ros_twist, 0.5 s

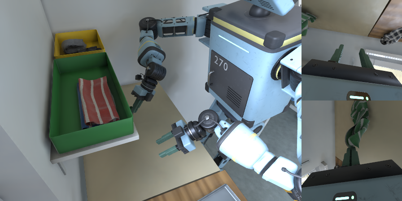R 505 -89 959, 55 11 -83, -74 -39 -54, 2. L 475 156 966, 79 -18 -58, 21 98 -1, 49. Base. Camera 669 521 1553, -29 -71 -65, -93 36 1

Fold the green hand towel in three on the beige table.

right_twist: {linear: {x: -0.030, y: 0.018, z: 0.096}, angular: {x: -0.38, y: -0.13, z: 0.45}}
right_gripper: {position: 0.000}
left_twist: {linear: {x: -0.013, y: -0.017, z: 0.009}, angular: {x: 0.00, y: -0.02, z: -0.06}}
left_gripper: {position: 0.049}
cmd_vel: {linear: {x: 0.000, y: 0.000}, angular: {z: 0.000}}
